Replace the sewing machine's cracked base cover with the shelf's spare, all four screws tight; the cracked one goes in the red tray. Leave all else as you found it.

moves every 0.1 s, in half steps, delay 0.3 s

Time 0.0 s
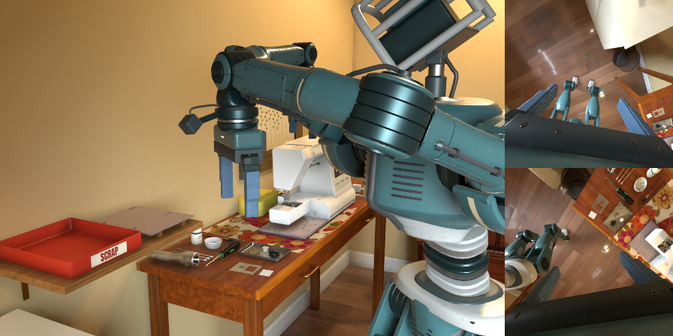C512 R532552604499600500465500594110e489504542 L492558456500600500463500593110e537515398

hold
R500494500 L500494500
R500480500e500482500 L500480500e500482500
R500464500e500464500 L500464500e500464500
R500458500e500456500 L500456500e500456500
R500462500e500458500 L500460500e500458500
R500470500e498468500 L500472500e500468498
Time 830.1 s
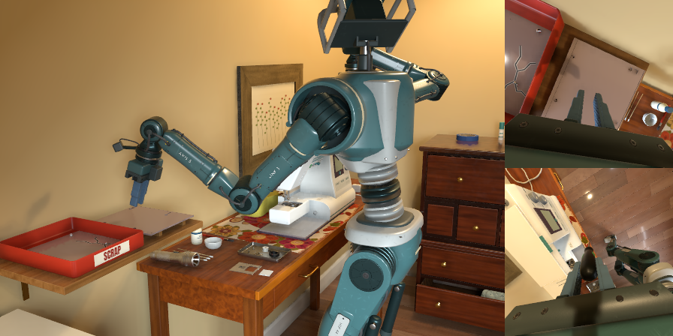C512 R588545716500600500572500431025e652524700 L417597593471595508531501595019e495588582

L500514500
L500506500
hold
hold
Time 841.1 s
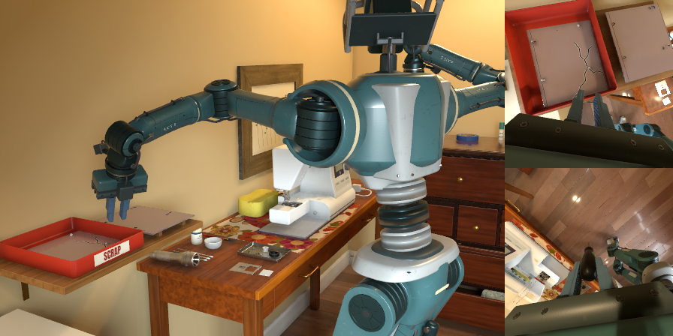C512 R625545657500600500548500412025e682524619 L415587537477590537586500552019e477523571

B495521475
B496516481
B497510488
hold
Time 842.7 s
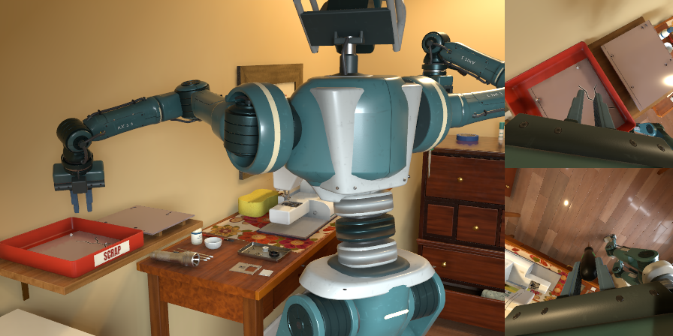C512 R624545616500600500524500403025e669524566 L391588555488590542596500528019e459523572

hold
hold
hold
hold
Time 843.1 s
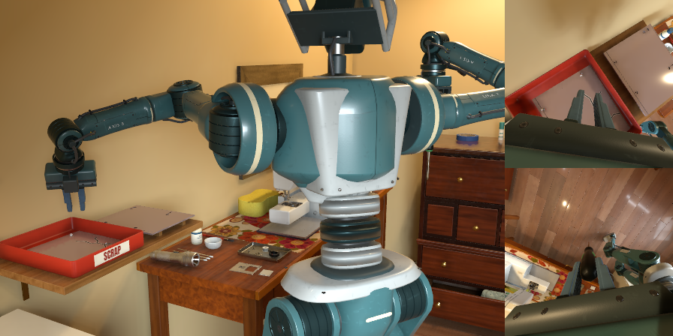C512 R623545613500600500522500402025e668524564 L388588557489590542597500526019e457523572

hold
hold
L480514524508500503500
L460528546518500504500
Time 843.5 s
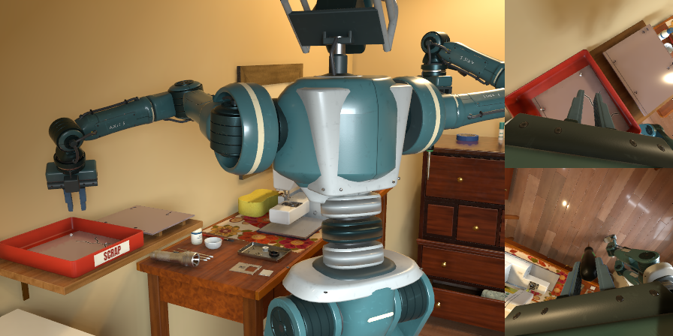C512 R623545613500600500522500402025e668524564 L388588557489590542597500526019e457523572

L456536548523500506500
L463534539521500506500
L476536528512500503500
L487538515
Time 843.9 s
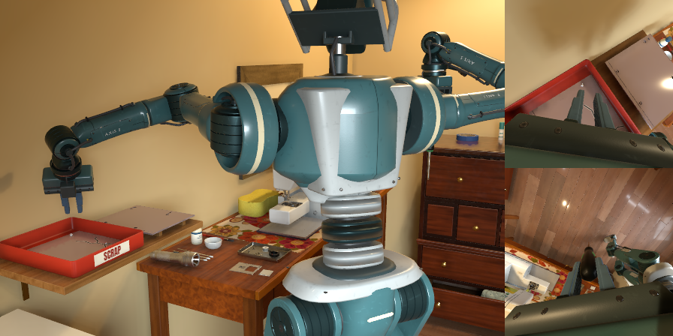C512 R623545613500600500522500402025e668524564 L381592565486585552597500526019e453526570

L495538507e496516498
L498534502e494512497
L498524498
L500514498
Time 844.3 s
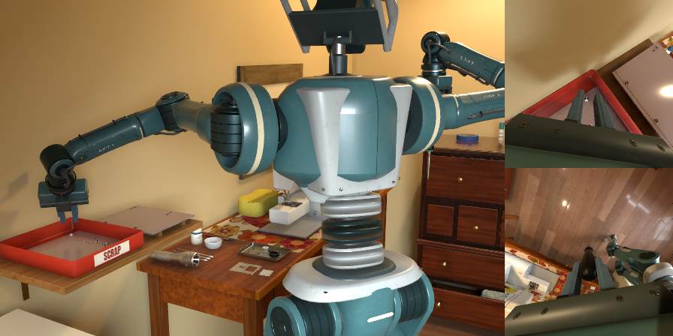C512 R623545613500600500522500402025e668524564 L378600569486582556597500525019e450530569

hold
hold
hold
L502508500
